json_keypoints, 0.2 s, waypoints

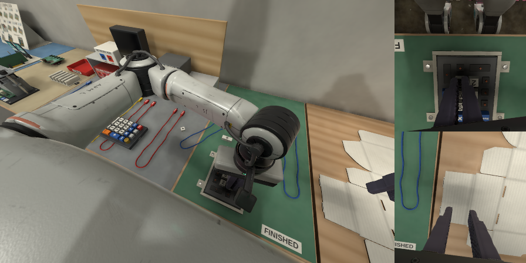R 399 -335 126, 0 0 -100, 2 -100 0, 30. L 289 -12 47, 0 0 -100, -17 99 0, 7. Base. Head 25 52. Camera 138 32 456, 56 26 -79, 42 -91 0
{"right": {"points": [398.0, -335.2, 245.5, 398.0, -310.5, 125.5, 399.1, -360.5, 125.6]}, "left": {"points": [288.6, -12.8, 166.8, 286.6, 0.9, 46.8, 291.2, -25.6, 46.8]}, "base": [0.0, 0.0, 0.000], "head": [0.438, 0.907]}

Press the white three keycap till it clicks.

{"right": {"points": [398.1, -335.1, 246.7, 398.1, -310.4, 126.6, 399.2, -360.4, 126.7]}, "left": {"points": [290.2, -5.3, 179.2, 285.9, 16.8, 59.2, 294.3, -27.3, 59.2]}, "base": [0.0, 0.1, 0.000]}
